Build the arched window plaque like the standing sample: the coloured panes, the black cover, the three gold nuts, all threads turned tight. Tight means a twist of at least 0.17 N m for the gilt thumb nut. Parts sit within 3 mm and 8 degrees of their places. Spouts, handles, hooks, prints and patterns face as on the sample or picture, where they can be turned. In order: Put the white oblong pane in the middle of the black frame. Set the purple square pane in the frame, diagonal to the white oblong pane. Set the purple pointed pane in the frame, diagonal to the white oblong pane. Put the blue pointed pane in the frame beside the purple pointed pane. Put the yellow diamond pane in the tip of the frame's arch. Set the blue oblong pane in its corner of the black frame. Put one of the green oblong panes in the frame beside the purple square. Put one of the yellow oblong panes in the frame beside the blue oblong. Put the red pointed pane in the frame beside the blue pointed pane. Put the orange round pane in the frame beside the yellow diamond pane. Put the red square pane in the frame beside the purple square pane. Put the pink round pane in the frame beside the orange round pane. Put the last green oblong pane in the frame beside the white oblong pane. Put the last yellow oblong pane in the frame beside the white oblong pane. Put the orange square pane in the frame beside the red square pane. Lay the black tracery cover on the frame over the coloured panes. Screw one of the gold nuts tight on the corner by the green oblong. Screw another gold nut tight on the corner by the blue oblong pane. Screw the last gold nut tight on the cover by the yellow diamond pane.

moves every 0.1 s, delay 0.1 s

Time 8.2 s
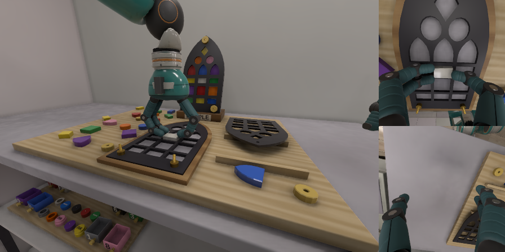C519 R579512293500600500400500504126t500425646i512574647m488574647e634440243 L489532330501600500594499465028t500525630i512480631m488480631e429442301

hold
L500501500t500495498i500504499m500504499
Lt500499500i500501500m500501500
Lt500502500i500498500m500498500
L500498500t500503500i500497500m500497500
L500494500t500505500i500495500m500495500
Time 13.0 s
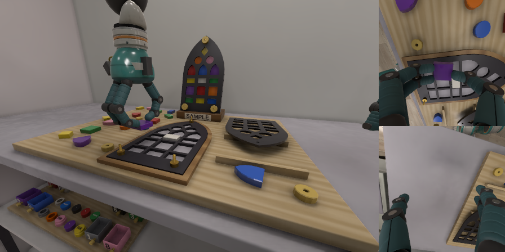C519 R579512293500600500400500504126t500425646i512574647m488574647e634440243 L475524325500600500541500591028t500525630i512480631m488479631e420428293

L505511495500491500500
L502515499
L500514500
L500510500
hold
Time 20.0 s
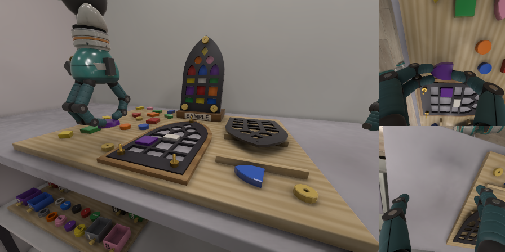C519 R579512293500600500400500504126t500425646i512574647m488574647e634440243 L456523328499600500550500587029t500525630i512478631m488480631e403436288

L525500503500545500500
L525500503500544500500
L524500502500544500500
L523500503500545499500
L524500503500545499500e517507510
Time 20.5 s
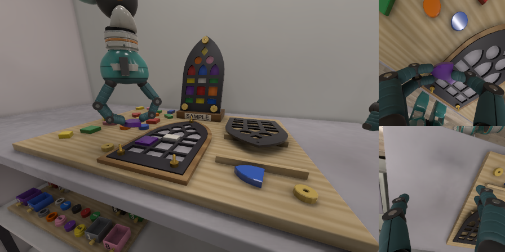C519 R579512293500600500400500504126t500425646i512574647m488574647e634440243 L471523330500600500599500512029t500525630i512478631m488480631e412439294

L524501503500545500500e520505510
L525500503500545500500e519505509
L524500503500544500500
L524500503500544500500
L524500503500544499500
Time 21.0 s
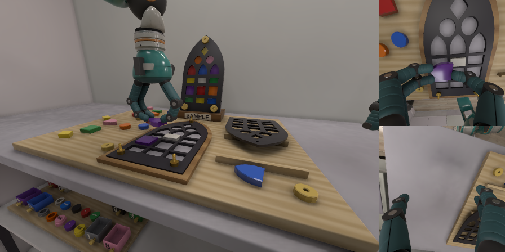C519 R579512293500600500400500504126t500425646i512574647m488574647e634440243 L484523332499600500575501434029t500525630i512478631m488480631e422443300

L524500503500545499500
L524500503501545500500e520506506
Re499497500 L524500503501545500500e522505505
L523500503500543500500e521507505
L521503502500539499500e517508504
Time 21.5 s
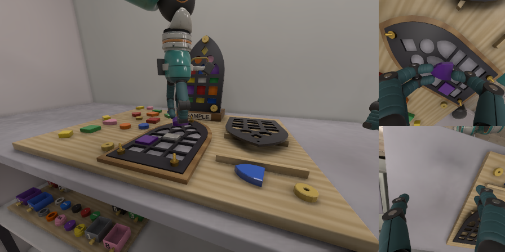C519 R579512294500600501400500504126t500425646i512574647m488574647e633440243 L497523334499600500502500400029t500525630i512478631m488480631e433447303

L517507501500532499500
L512511502500521500500
L506515501500512500500
L502514500
L500509500
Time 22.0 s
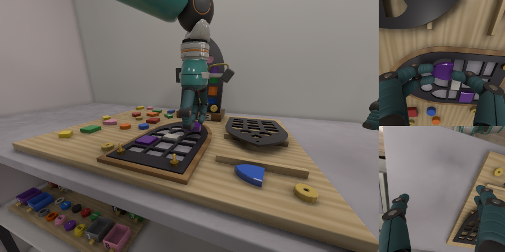C519 R579512293500600500400500504126t500425646i512574647m488574647e633440243 L503529335499600500467500406029t500525630i512478631m488480631e438452305

L500504500
L500501500
hold
hold
L500501500499500502500
L500502500498501503500
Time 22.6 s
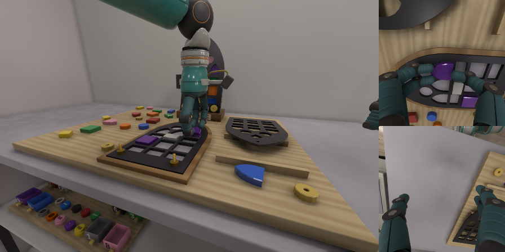C519 R579512293500600500400500504126t500425646i512574647m488574647e634440243 L503530335499600500467500406029t500525630i512478631m488480631e439453305

L501503500498501502500
L500505500499500501500
hold
hold
hold
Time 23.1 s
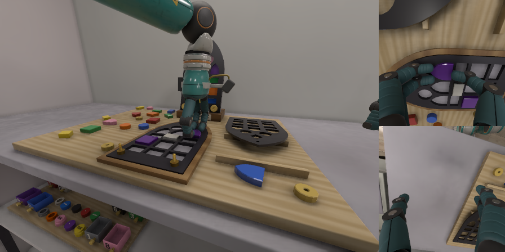C519 R579512293500600500400500504126t500425646i512574647m488574647e634440243 L503532335496600498467497406029t500525630i512478631m488480631e440454305

Lt500495498i500504498m500503499
L500501500t500499500i500501500m500501500
Lt500502500i500498500m500498500
L500499500t500503500i500497500m500497500
L500494500t500505500i500495500m500495500
L500489500m500494500
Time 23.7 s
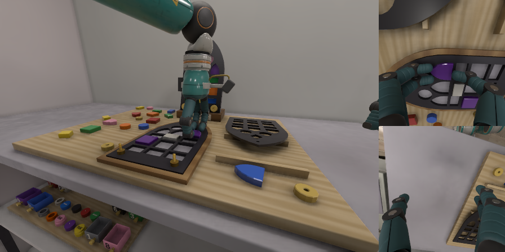C519 R579512293500600500400500504126t500425646i512574647m488574647e634440243 L503531335496600498467497406034t500528630i512475631m488477631e440454305

L501483498500497500500t500502500m500495500
L502479495500492500500
L505483487500482500500
L507491479501472500500t500499500
L510497472501463500500e502486497
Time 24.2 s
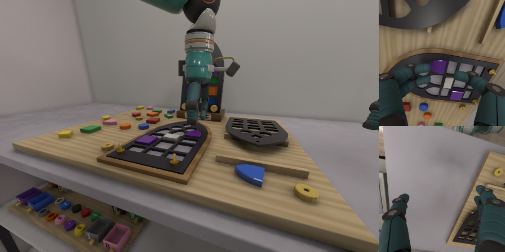C519 R579512293500600500400500504126t500425646i512574647m488574647e634440243 L505523329497600498492498400040t500529630i512472631m488472631e439448304

L512500468501457499500e504483496
L514500465501453499500e507484496
L513501465500453500500
L513502465500453500500
L513504466501454500500
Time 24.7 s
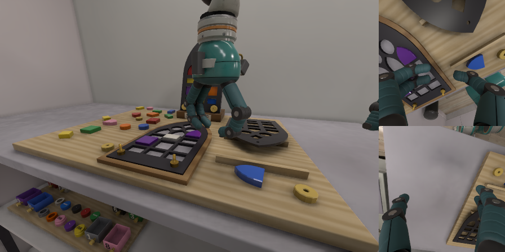C519 R579512293500600500400500504126t500425646i512574647m488574647e634440243 L512524311500600499569500427039t500529630i512472631m488472631e443440302

L512509469501458500500
L509513475500466500500e516494497
L506512484500477500500e512497498
L503508492500487500500e508499499
hold
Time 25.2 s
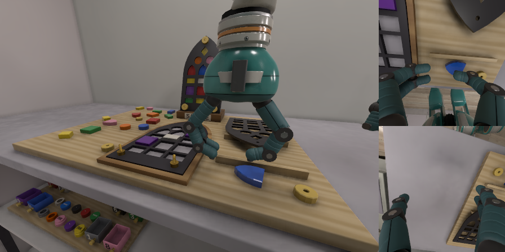C519 R579512293500600501400500504126t500425646i512574647m488574647e633440243 L517529300500600501597501474039t500529630i512472631m488472631e450438301

L500500499
hold
L500500500
L500501501
L500505500
L501509500
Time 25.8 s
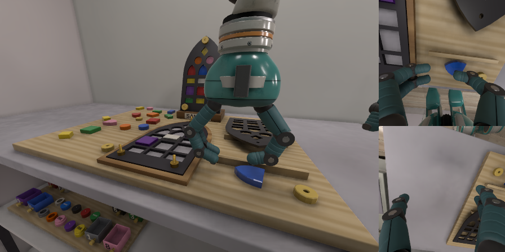C519 R579512293500600500400500504126t500425646i512574647m488574647e633440243 L517530300500600500597500474039t500529630i512472631m488472631e451438301

L501509500
L500507500
L500504500
L499503499i500500499
L495503496
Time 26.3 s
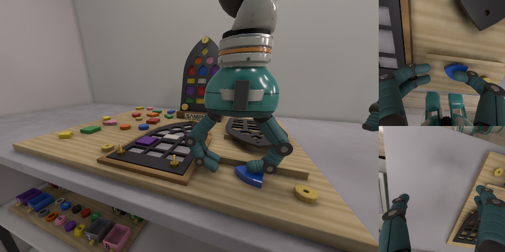C519 R579512293500600501400500504126t500425646i512574647m488574647e633440243 L517533300500600501596500474039t500528629i512472631m488472631e451440301

L491502493
L493502494t500501501
hold
L499499500t500502501
L499496500
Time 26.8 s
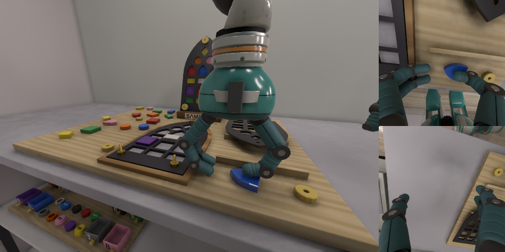C519 R579512293500600500400500504126t500425646i512574647m488574647e633440243 L515533298500600500597500474039t500528629i512473630m488472631e450439301

L502492500500503501500t500502501
L506491499500507501500t500500501
L512494497500513500500t500499500
L515498497500517500500
L513500498500514500500
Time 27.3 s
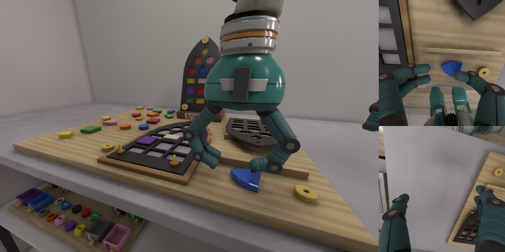C519 R579512293500600501400500504126t500425646i512574647m488574647e633440243 L518530297499600500592501460039t500529630i512473630m488472631e453439301

L509500498500509500500
hold
L501500500500502500500
hold
hold
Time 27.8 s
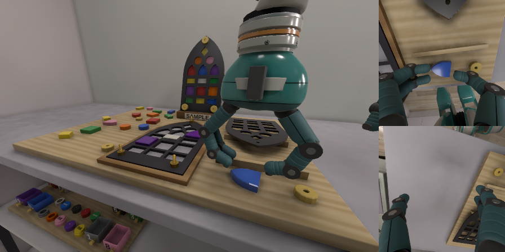C519 R579512293500600501400500504126t500425646i512574647m488574647e633440243 L521530297499600500586501449039t500529630i512473630m488472631e455440301

L499503499
L498505499
L499507500
L499507500500501500500
L499507500
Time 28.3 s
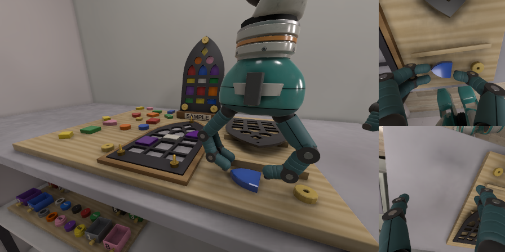C519 R579512293500600500400500504126t500425646i512574647m488574647e633440243 L521532296499600500586501449039t500529630i512473630m488472631e455442301

L500506500
hold
hold
hold
Lt500495500i500505501m500505500
hold
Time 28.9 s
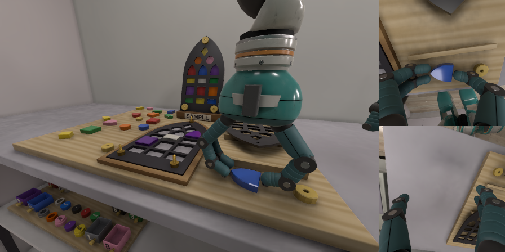C519 R579512293500600500400500504126t500425646i512574647m488574647e633440243 L521534296499600500586501449039t500529630i512473630m488472631e455442302

Li500505500m500505500
Lt500497500i500506500m500505500
Lt500503500i500506500m500501500
Lt500501499i500501499m500501499
Lt500497498i500502498m500503498
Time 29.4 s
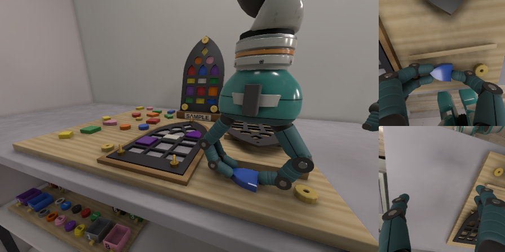C519 R579512293500600501400500504126t500425646i512574647m488574647e633440243 L521534296499600500586501449030t500526630i512480632m488478631e455442302

Lt500494497i500502498m500504498
L500499500t500496499m500503499
L500498500t500496498i500503498m500504498
L500495500e500493498
L500491500t500494498i500505498m500506498
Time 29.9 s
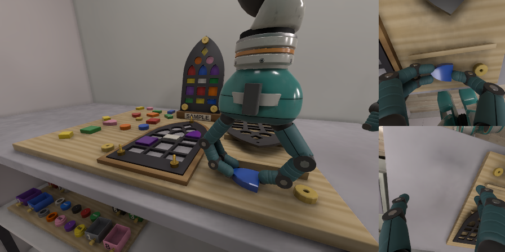C519 R579512293500600500400500504126t500425646i512574647m488574647e633440243 L521533296499600500586501449029t500525629i512480630m488478630e455441301

L499484501
L498478502500501499500t500493498
L495479508500507499500i500505498m500506498
L490487517499516500500t500493497
L483494527499525499500i500506498
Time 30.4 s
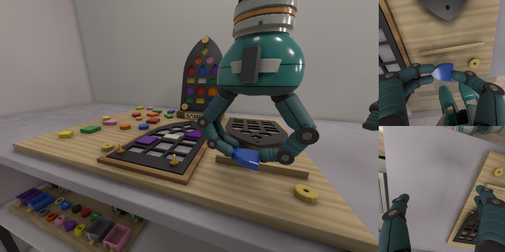C519 R579512293500600501400500504126t500425646i512574647m488574647e634440243 L519524299500600500582500442029t500525630i512480630m488478631e450437301

L476498537498533499500t500492497m500507498
L473500543498539499500t500491496m500508497
L472501544498541499500i500507497e474514503
L472501545498541499500
L472501545498542500500
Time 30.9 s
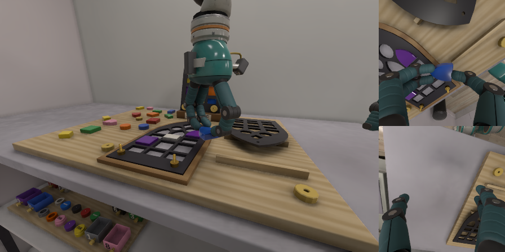C519 R579512293500600501400500504126t500425646i512574647m488574647e634440243 L504523322501600495522495403029t500525630i512480631m488478631e435446303

L474502541498539500500
L478503535498534500500
L484508526499525501500
L491514515500516501500
L496514507500508500500
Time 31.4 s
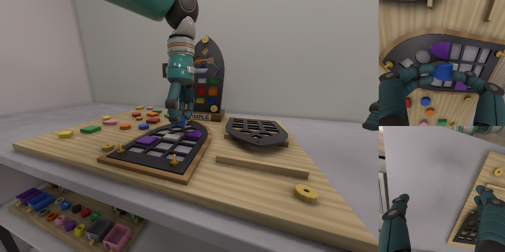C519 R579512293500600501400500504126t500425646i512574647m488574647e634440243 L493527338496600492469491405029t500525630i512480631m488478631e434453304

L498511503
L500506501
hold
hold
hold
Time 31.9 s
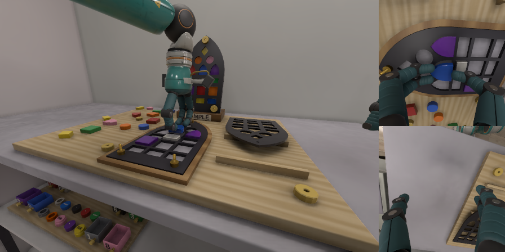C519 R579512293500600501400500504126t500425646i512574647m488574647e633440243 L493530339496600492466491406029t500525630i512480631m488478631e434455305

L501501499500501501500
L502502499499502502500
L501504499499501502500
L500505499
hold
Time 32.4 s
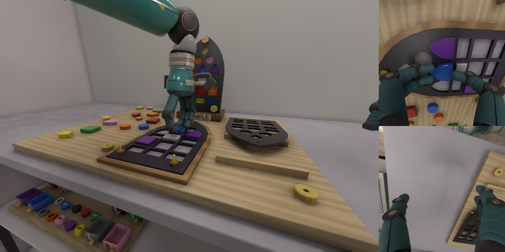C519 R579512293500600500400500504126t500425646i512574647m488574647e633440243 L493531338494599491465489407029t500525630i512480631m488478631e435456305

L500501500
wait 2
Lt500496498i500503499m500504499
L500501500t500500499i500501500m500501500
Lt500502500i500498500m500498500
L500499500t500503500i500497500m500497500
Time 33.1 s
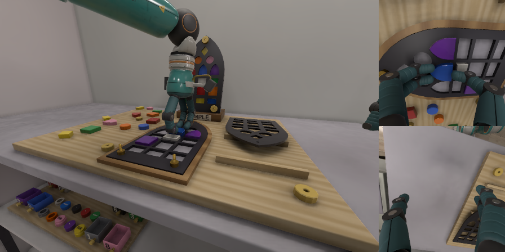C519 R579512293500600500400500504126t500425646i512574647m488574647e633440243 L493532338494599491465489407029t500525630i512480631m488478631e436457305

L500494500t500504500i500495500m500496500
L499489500t500501500i500495500
L496483500e497487498
L491480500500498500500
L478485500501495500500
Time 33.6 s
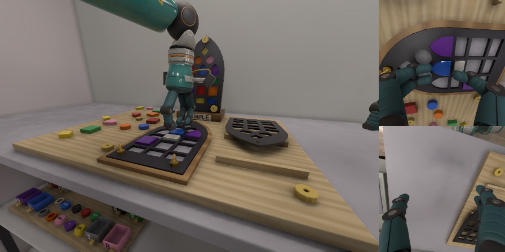C519 R579512293500600500400500504126t500425646i512574647m488574647e633439243 L492526338494599491466490407036t500528630i512474631m488474631e434452304

L463493500501493499500
L451497500502491499500
L444499500502489499500
L441500499502488499500e451494480
L441501499502488499500e455494478
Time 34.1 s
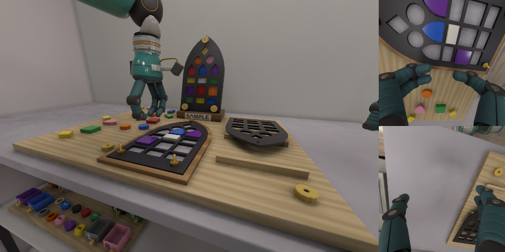C519 R579512293500600501400500504126t500425646i512574647m488574647e634440243 L469523338497600494481493402036t500528630i512474631m488474631e410449296

L441500500502488500500
L441501500502488500500
L442502500502489500500
L443506499502489500500
L449511500502490500500e475501477
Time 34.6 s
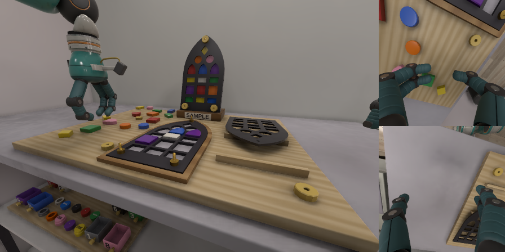C519 R579512294500600501400500504126t500425646i512574647m488574647e634440243 L434524337499600498506498400036t500528630i512474631m488474631e389448282

L458515500502492500500
L472514500501494500500
L485510500
L495504500
L499501500
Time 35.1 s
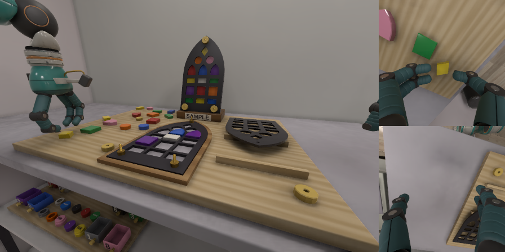C519 R579512293500600500400500504126t500425646i512574647m488574647e634440243 L420530337500600499514499401036t500528630i512474631m488474631e383450276

hold
hold
L500501500500499501500t500496500i500504500m500504500
L500503500t500495499i500502499m500502499
L501505499t500497500i500503500m500503500
L500506499t500498499i500501499m500502499
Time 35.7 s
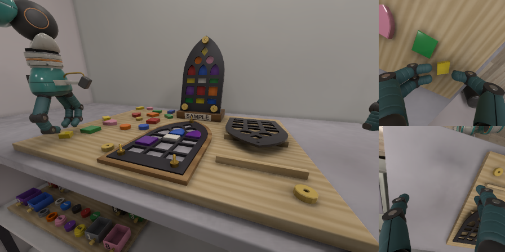C519 R579512293500600500400500504126t500425646i512574647m488574647e633440243 L420532336499600499515500401030t500524629i512476630m488476631e383450277

L500506500t500496498i500504498m500504498
L500505500t500501500i500501500m500501500
Lt500499499i500503499m500503499
Lt500502501i500499501m500499501
Lt500501501
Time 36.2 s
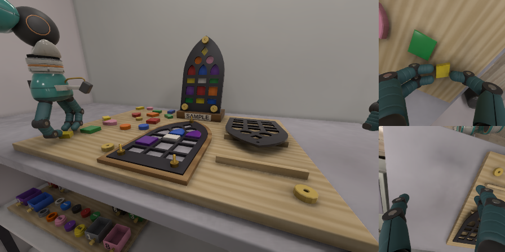C519 R579512293500600500400500504126t500425646i512574647m488574647e633440243 L420534336499600499515500401028t500523629i512478630m488478630e383451277

hold
Lt500496501i500503501m500504501
Lt500495500i500504500m500505500
Lt500495500i500505500m500505500
Lt500496500i500505500m500505500
Li500505500m500505500
Lt500503500i500505500m500500499
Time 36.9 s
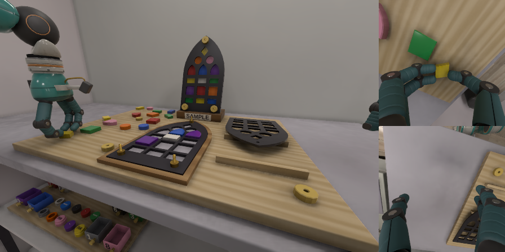C519 R579512293500600501400500504126t500425646i512574647m488574647e633440243 L420533336499600500515500401018t500519630i512483631m488483631e383451277

L500501500t500499498i500501499m500502498
Lt500495496i500503497m500504497
Lt500491495i500504497m500506497
L500499500t500492496i500504498
L500497500t500491496i500505498m500507498
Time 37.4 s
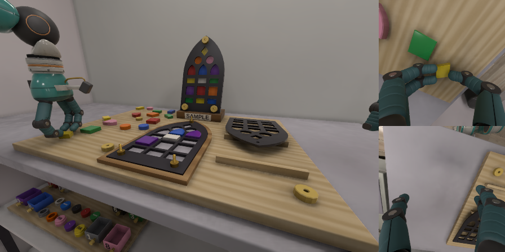C519 R579512293500600500400500504126t500425646i512574647m488574647e633440243 L420534336499600499515500401018t500520629i512484630m488484630e383451277

L500492501
L502488501500499500500m500507497
L509482502500494500500
L519478503500488500500
L535483507500478500500e518492515
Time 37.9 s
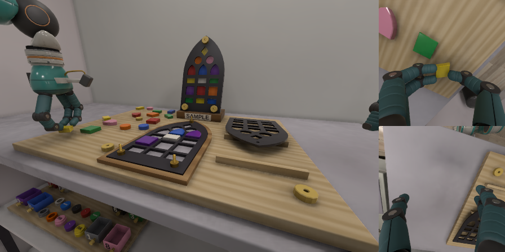C519 R579512293500600500400500504126t500425646i512574647m488574647e634440243 L423527337499600500521500402018t500519630i512484631m488484631e385449278

L547492509500470500500e527493524
L554497511500466500500
L557498512500463500500
L559501512500461500500
L560500512501461500500
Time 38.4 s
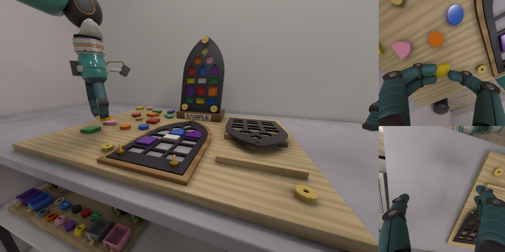C519 R579512293500600500400500504126t500425646i512574647m488574647e633440243 L450524343499600499573500431018t500519630i512484631m488484631e403447293

L559500511501462500500e546498521
L558500511500462499500e550498519
L558500511500462499500
L557501511501462500500
L551503510501466500500
